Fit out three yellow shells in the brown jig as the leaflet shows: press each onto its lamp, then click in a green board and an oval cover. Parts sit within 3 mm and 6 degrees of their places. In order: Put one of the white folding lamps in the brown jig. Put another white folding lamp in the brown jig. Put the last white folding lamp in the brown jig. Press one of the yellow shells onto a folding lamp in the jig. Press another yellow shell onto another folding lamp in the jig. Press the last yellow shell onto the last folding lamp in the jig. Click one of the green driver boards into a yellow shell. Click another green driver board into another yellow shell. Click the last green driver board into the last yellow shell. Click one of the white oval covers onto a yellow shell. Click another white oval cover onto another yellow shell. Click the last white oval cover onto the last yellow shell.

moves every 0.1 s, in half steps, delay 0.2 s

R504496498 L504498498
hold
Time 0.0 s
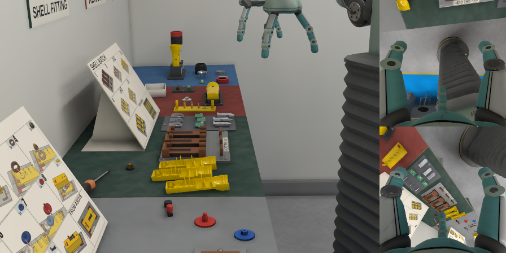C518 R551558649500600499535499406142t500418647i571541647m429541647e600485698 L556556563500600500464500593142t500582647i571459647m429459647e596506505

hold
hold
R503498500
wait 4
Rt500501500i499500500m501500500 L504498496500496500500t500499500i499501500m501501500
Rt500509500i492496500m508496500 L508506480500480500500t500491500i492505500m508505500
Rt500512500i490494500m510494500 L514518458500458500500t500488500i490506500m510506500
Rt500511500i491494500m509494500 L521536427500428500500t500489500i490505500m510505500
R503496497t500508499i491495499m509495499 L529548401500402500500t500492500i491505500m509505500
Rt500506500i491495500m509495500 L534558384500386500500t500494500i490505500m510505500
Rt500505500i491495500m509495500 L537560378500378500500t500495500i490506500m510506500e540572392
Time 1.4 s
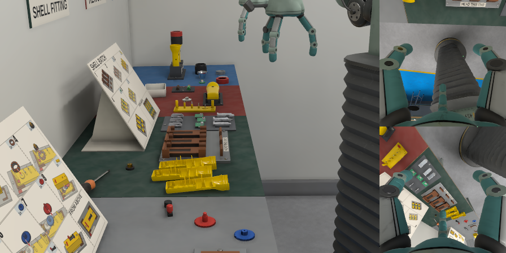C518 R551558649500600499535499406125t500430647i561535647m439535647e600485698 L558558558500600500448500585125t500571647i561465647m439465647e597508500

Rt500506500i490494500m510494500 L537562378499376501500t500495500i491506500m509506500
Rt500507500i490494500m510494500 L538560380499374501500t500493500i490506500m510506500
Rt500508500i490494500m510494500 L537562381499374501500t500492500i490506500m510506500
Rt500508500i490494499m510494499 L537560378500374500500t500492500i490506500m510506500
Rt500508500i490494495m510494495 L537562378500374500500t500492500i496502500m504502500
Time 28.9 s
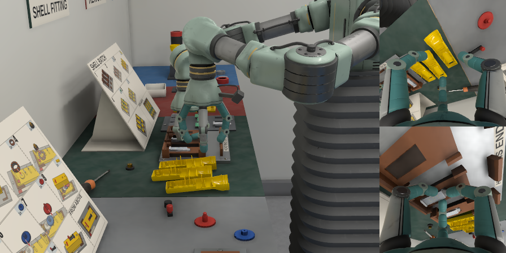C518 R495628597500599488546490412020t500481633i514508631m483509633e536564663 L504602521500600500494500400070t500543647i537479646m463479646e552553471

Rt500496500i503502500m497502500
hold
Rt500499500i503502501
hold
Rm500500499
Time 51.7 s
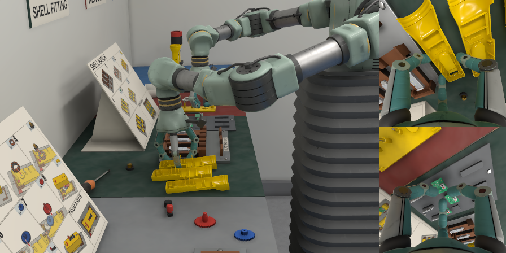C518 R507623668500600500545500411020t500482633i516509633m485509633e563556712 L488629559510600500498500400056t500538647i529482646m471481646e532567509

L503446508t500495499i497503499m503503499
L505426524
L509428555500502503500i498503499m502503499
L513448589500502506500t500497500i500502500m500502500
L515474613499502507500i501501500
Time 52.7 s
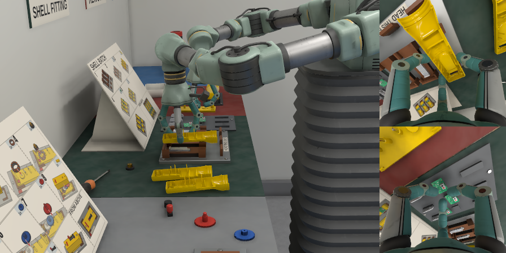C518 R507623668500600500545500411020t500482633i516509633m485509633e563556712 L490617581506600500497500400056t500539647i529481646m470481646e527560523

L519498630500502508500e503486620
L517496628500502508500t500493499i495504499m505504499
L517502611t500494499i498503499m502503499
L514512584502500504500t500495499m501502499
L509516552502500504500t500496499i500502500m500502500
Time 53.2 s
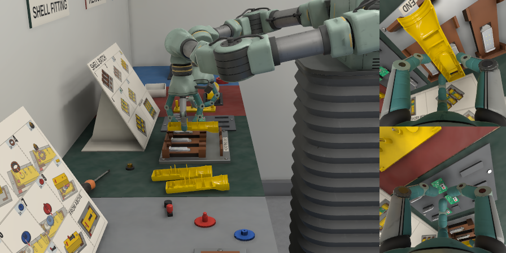C518 R507623668500600500545500411020t500482633i516509633m485509633e563556712 L493617608501600499495499400054t500538647i528482646m472482646e527558546

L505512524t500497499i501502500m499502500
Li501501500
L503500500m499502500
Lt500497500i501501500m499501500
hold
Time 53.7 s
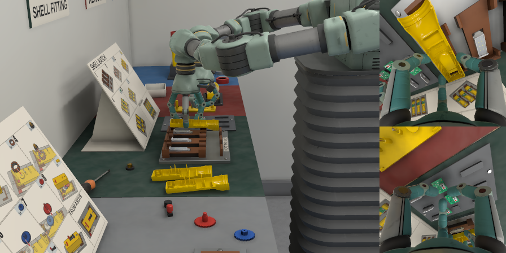C518 R507623668500600500545500411020t500482633i516509633m485509633e563556712 L494620620498600500495500400055t500538647i529482646m471482646e529559557

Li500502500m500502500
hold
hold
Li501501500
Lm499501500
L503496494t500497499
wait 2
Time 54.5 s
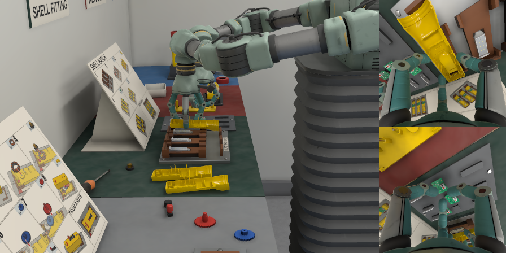C518 R507623668500600500545500411020t500482633i516509633m485509633e563556712 L494620620498600500495500400056t500539647i529481646m471481646e529559557

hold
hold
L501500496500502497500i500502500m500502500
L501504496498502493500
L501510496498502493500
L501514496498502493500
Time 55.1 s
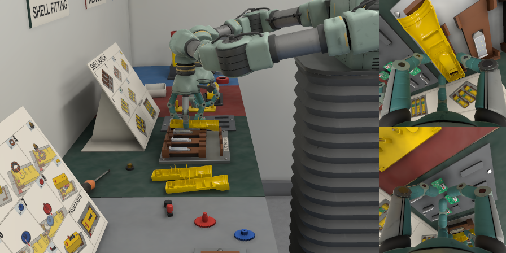C518 R507623668500600500545500411020t500482633i516509633m485509633e563556712 L494620619499600500495500400056t500539647i529481646m471481646e529559557

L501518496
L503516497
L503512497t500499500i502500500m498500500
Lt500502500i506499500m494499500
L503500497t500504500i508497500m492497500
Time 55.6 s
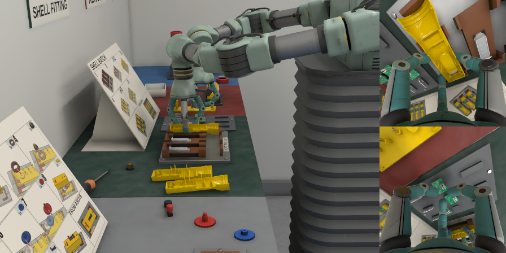C518 R507623668500600500545500411020t500482633i516509633m485509633e563556712 L494623619503600499494499400056t500539647i529481646m471481646e529560559

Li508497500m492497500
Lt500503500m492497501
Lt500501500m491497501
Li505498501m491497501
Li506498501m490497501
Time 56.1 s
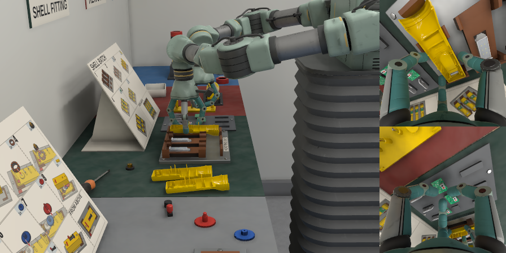C518 R507623668500600500545500411020t500482633i516509633m485509633e563556712 L494624619503600499494499400065t500543647i534479646m468479646e530560559

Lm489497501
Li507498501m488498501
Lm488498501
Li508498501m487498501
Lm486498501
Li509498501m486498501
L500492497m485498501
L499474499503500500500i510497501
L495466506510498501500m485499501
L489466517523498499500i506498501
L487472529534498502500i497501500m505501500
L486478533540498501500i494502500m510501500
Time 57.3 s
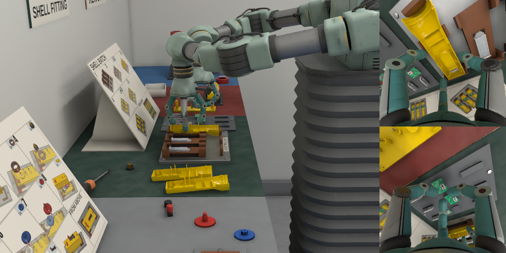C518 R507623668500600500545500411020t500482633i516509633m485509633e563556712 L494621620503600501494501400079t500543647i543477647m454477647e529559559

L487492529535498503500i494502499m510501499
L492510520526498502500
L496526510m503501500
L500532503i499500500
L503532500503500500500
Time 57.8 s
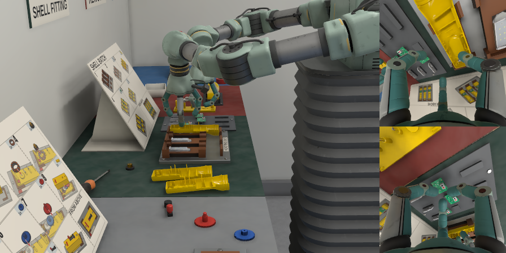C518 R507623668500600500545500411020t500482633i516509633m485509633e563556712 L491618626502597523495523403071t500543647i538479647m461478646e529564554

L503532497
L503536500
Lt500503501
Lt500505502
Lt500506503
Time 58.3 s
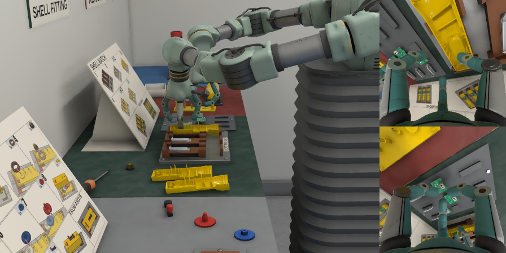C518 R508622668500600500545500411020t500482633i516509633m485509633e563556712 L490622626501597524495524403068t500539645i537479647m463479647e530566554

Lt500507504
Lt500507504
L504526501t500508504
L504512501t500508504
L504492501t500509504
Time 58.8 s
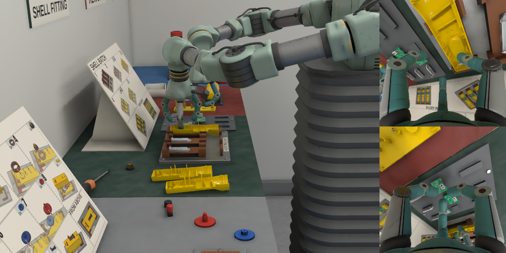C518 R508623668500600500545500411020t500482633i516509633m485509633e562556711 L490622626501597522496522403068t500540645i537479647m463479647e530565556

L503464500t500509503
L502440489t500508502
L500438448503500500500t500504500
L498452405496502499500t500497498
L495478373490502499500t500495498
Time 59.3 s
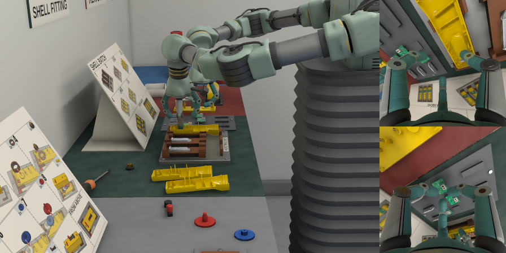C518 R507623668500600500545500411020t500482633i516509633m485509633e563556712 L490618627502597524495524403073t500548649i537479647m463479647e529564554

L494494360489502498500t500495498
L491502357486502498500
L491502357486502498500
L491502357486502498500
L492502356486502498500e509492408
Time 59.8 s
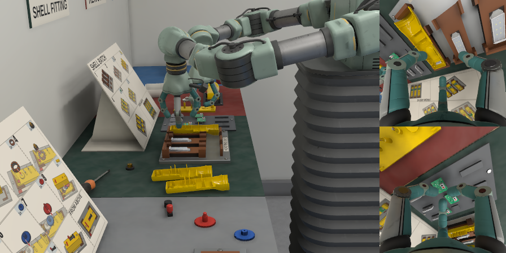C518 R507623668500600500545500411020t500482633i516509633m485509633e563556712 L489613604502598519494519402070t500543647i537479647m463479647e526560534

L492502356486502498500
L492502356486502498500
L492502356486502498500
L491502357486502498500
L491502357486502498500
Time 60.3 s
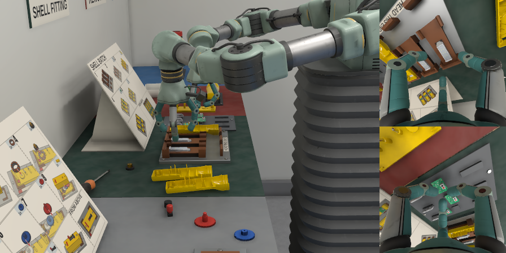C518 R507623668500600500545500411020t500482633i516509633m485509633e563556712 L487614576504599509493509401070t500543646i537479647m463479647e528558514

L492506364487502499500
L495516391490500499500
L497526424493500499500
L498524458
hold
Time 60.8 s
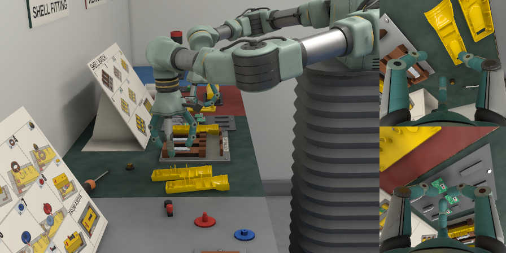C518 R507623668500600500545500411020t500482633i516509633m485509633e563556712 L485616548505600500492501400070t500543646i537479647m463479647e533554499

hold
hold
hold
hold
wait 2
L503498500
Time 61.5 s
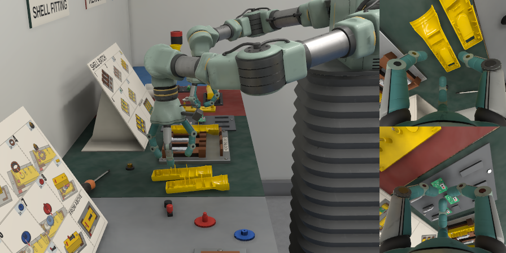C518 R507623668500600500545500411020t500482633i516509633m485509633e563556712 L485619543506600499492499400070t500543646i537479647m463479647e534556497

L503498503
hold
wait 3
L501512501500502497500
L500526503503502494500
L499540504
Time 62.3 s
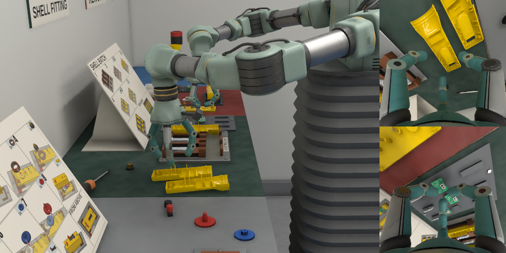C518 R507623668500600500545500411020t500482633i516509633m485509633e563556712 L485619543506600499492499400070t500543646i537479647m463479647e534556497

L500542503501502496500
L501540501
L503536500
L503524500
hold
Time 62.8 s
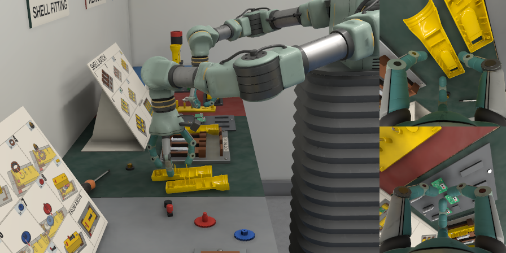C518 R507623668500600500545500411020t500482633i516509633m485509633e563556712 L484627544509600499491500400070t500543646i537479647m463479647e534559500

hold
Lt500496500i496502500m504502500
Lt500495500m505503500
Li496502500
Lt500499500i498501500m502501499
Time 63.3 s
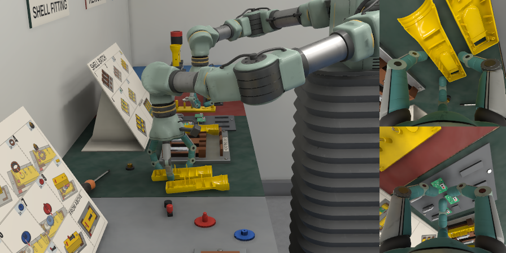C518 R507623668500600500545500411020t500482633i516509633m485509633e563556712 L484629544509600499491500400067t500541646i536479647m464479647e534561500

Lt500496499i495503498m506503498
Lt500495499i494504498m507504498
Lt500494499i493504499m507505499
Lt500493499
Lt500493499i496504500
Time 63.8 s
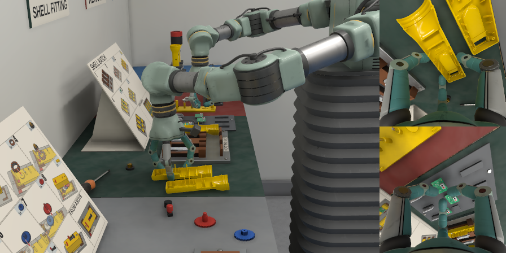C518 R507623668500600500545500411020t500482633i516509633m485509633e563556712 L484629544509600499491500400057t500539646i531481646m470481646e534561500

Lm503504499
Lt500494499i498504499
Lt500496499i500504499m501504499
Lt500497500i501503500m499503500
L501486499t500498500i502502500m498502500
L501464499t500496499i501502500m500503500
L505442513t500495499i500503500
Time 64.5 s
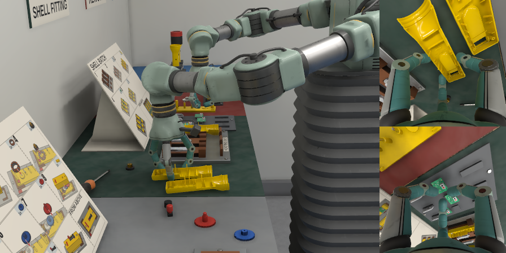C518 R507623668500600500545500411020t500482633i516509633m485509633e563556712 L484629544509600499491500400055t500538647i530482646m471482646e534561500

L510426536501498501500t500494498
L517432570502498504500i499503499m501504499
L522454603500498506500t500495499m501503499
L526476625499498507500
L528492638499498507500t500493499i498504499m502504499
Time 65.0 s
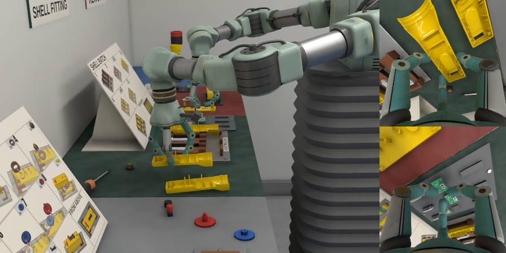C518 R507623668500600500545500411020t500482633i516509633m485509633e563556712 L485620548508600500491500400056t500538646i530482646m470482646e533556501

L528496641502496507500t500492498
L529498642502498507500m502505499
L528498641502498507500t500494499
L528498641500498508500i496503499m505503499
L524504624500498508500
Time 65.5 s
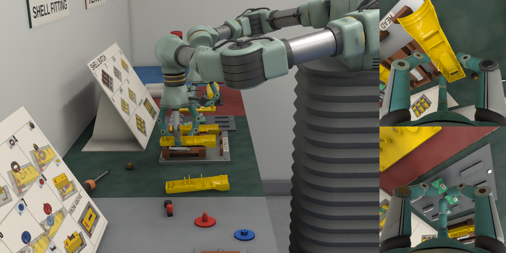C518 R507623668500600500545500411020t500482633i516509633m485509633e563556712 L489617575503600499493500400055t500538646i530483646m471483646e528557517

L520512595502498507500
L513516559i497503499m502503499
L509512528t500496499i499502500m500503500
Lt500497499i500502500m498502500
L503500500i501501500
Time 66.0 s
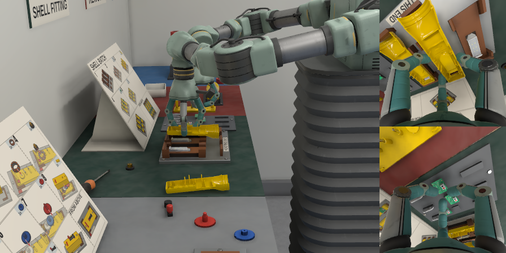C518 R507623668500600500545500411020t500482633i516509633m485509633e563556712 L493619598499600500494499400054t500538647i529482646m472482646e526559535

Lt500497500i501501500
Lt500495499i499503499m502503499
Lt500494499i497504499m503504499
hold
Lt500493498i497505499m503505499
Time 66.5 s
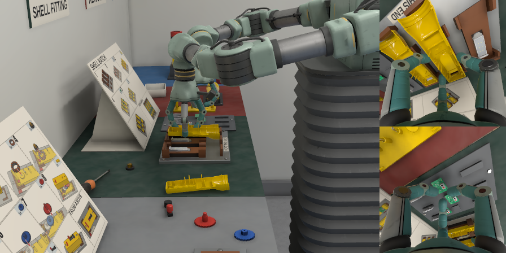C518 R507623668500600500545500411020t500482633i516509633m485509633e563556712 L494620600498600500494500400055t500539647i529482646m471482646e526560537

Lt500493499
Lt500494499i499504500m502504500
Li499503500m501503500
Lt500495499i500502500m500503500
Lt500496500i500501500m500501500
hold
L501496496t500497499i501501500m499501500
Li501501500m499501500
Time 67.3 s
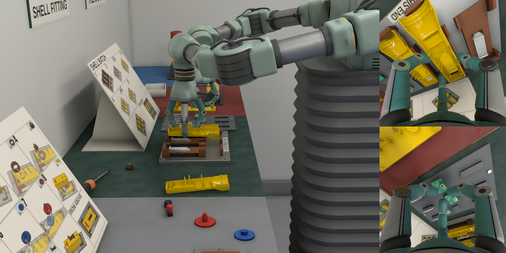C518 R507623668500600500545500411020t500482633i516509633m485509633e563556712 L494620600498600500494500400055t500538647i529482646m471482646e526560537

hold
Lt500498500i501501500m499501500
Lt500496500i499502500m501502500
Lt500495499i497503499m503503499
L501498499
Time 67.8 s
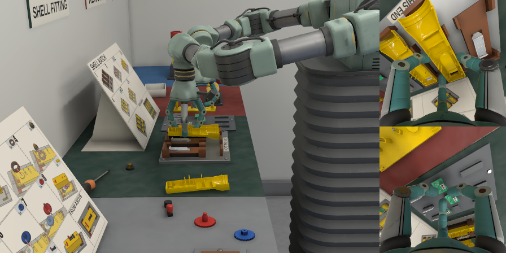C518 R507623668500600500545500411020t500482633i516509633m485509633e563556712 L493620600498600500494500400056t500539647i530482646m471482646e526560536

L500506500501500496500i499502499m501502499
L499512501504500493500t500497499i500501500m500502500
L500520500504500493500i501501500m499501500
L501522501t500498500
L503516500t500499500i500501500m500501500
Lt500501500i501500500m499500500
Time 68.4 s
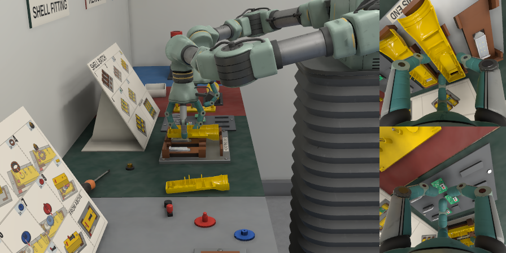C518 R507623668500600500545500411020t500482633i516509633m485509633e563556712 L493622600501600501494501400055t500538647i529482646m471482646e527561537

L503500497500500500500t500502500i502499500m498499500
Lt500503500i503498500m497498500
Lt500504500i504498500m496498500
Li505498500m494497500
Lt500501500i505498500m495498500
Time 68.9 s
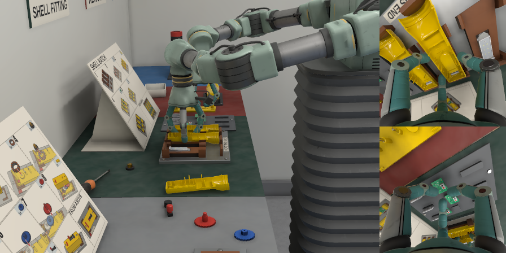C518 R507623668500600500545500411020t500482633i516509633m485509633e563556712 L493624600502600502494502400060t500541647i531481646m470481646e527562538

Lm494499501
Lm494499501
Lm494500501
Li502500501m494500501
Lm493501500
Li502501501
Lm493501500
Li503501500
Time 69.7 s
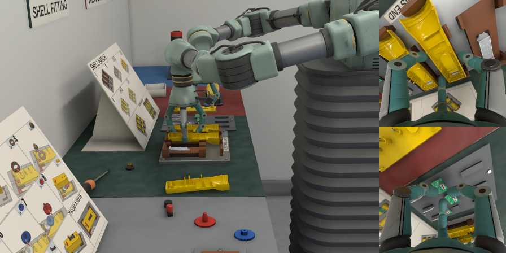C518 R507623668500600500545500411020t500482633i516509633m485509633e563556712 L493624600502600502494502400069t500543647i536478647m464477647e527562538

Lm494502500
L500490497m494502500
L500474497501500501500i503501500m494503500e497492503
L496462507510500501500i503501500e499496499
L491462519521498501500i501500500
L487470532533498500500i499499500m501500500
L483478536538498500500m504499500
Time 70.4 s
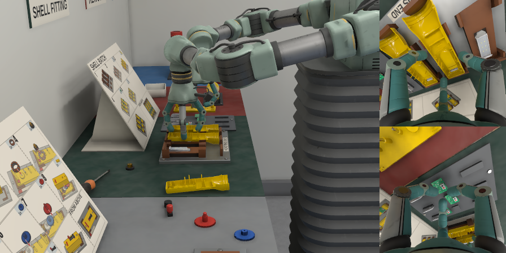C518 R507623668500600500545500411020t500482633i516509633m485509633e563556712 L492620601502600504494504400073t500543647i539479647m458480646e527561537

L486492530534500502500m505499500
L491512519523500502500
L497528509513500501500
L500532503m501500500
L503532500
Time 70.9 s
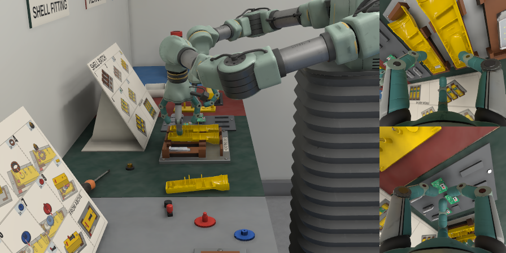C518 R507623668500600500545500411020t500482633i516509633m485509633e563556712 L489619607501597525495525403071t500543647i538478647m462479647e528566534

L503532500
L503534500
hold
R499500499 L503532503t500504502
hold
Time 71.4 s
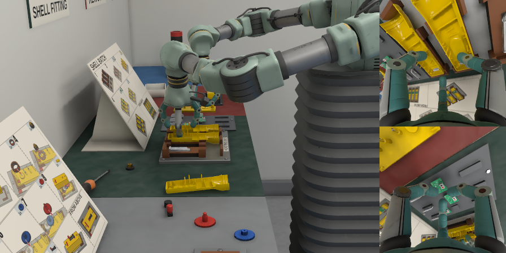C518 R508622668500600500545500411020t500482633i516509633m485509633e563556712 L489622607500597524495524403068t500540645i538478647m463479647e529569535

Lt500506503
Lt500507504
L504526504t500508504
L504510504t500509504
L504492504
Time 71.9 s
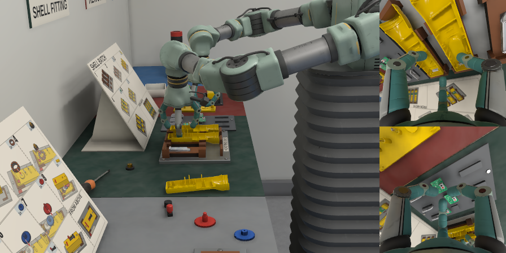C518 R508623668500600500545500411020t500482633i516509633m485509633e562556711 L489622607500597523495523403068t500539645i538478647m463479647e529568536

L504464501t500509503
L504442490t500508502
L505438453501500499500t500504501
L510452411496498499500t500497499
L510478378490498499500t500495498
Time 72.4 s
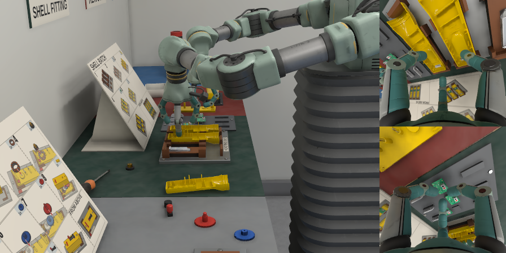C518 R507623668500600500545500411020t500482633i516509633m485509633e563556712 L489617607501597525495525403074t500549649i538478647m463479647e528567535

L509494364489498498500t500495498
L508500360487498496500
L508502360487498496500
L510502360486498498500
L510502360486498498500
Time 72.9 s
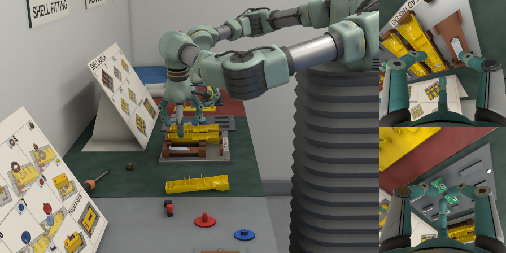C518 R507623668500600500545500411020t500482633i516509633m485509633e563556712 L491613583502598519497519402071t500543647i538478647m463479647e529562517

L510502360486498498500
L509502358487498496500
L509504358487498496500
L508504360487498496500
L509504361486498498500
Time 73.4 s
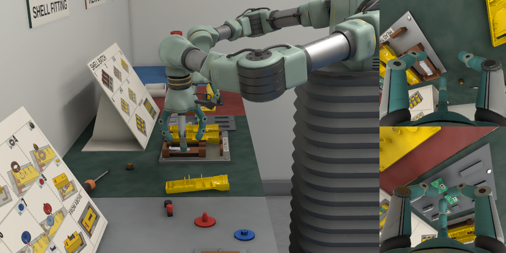C518 R507623668500600500545500411020t500482633i516509633m485509633e563556712 L492614555504599509498510400071t500543647i538478647m463479647e535559497

L509504367486498498500
L507514392489498498500
L504526425
L504524460496498499500
hold
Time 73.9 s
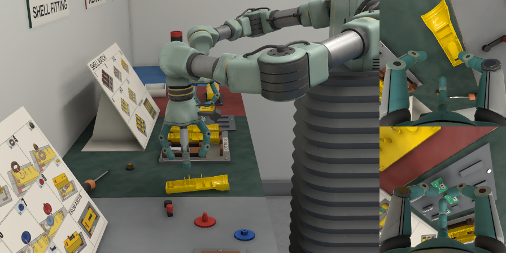C518 R507623668500600500545500411020t500482633i516509633m485509633e563556712 L494616529506600501500501400071t500543647i538478647m463479647e543555482

hold
hold
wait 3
L500498500
L500500500
L500512500500502497500
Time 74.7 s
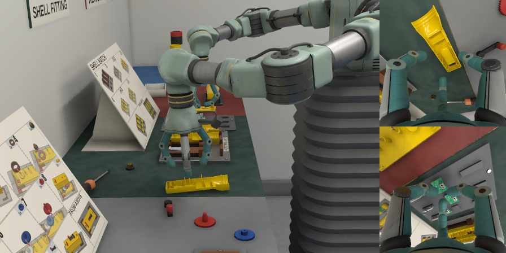C518 R507623668500600500545500411020t500482633i516509633m485509633e563556712 L494619525506600500501500400071t500543647i538478647m463479647e545556480

L500526500501502496500
L500538500
L500544500501500496500
L501542499
L501536499
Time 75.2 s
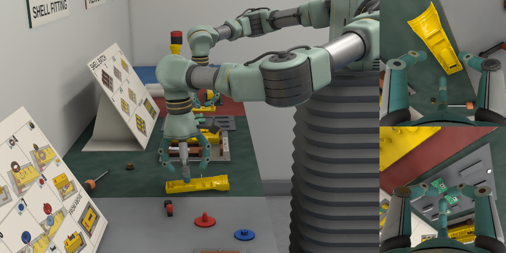C518 R507623668500600500545500411020t500482633i516509633m485509633e563556712 L494623525508600500500500400071t500543647i538478647m463479647e544558481

L503524500
L503512500
hold
Lt500496500i496502500m504502500
Lt500495500
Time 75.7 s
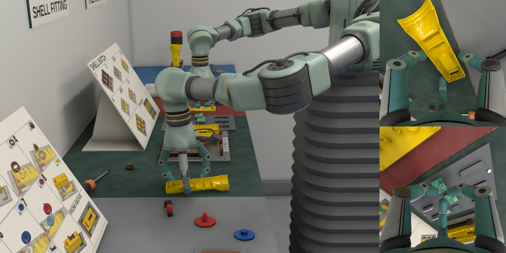C518 R507623668500600500545500411020t500482633i516509633m485509633e563556712 L494629525509600500500500400071t500543647i538478647m463479647e544561483

Lt500495500i496503500m504502500
Lt500499500i499501500m501500500
Lt500496499i495503499m505503499
Lt500494498i493504498m507505498
hold
Lt500493499i494504499m506504499
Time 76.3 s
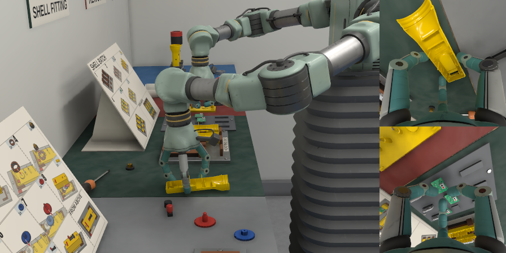C518 R507623668500600500545500411020t500482633i516509633m485509633e563556712 L494629525509600500500500400061t500539647i533480646m467481646e544562483

Li496504499
Lm503504499
Li498504500
hold
hold
Lt500495499i499504499m501504500
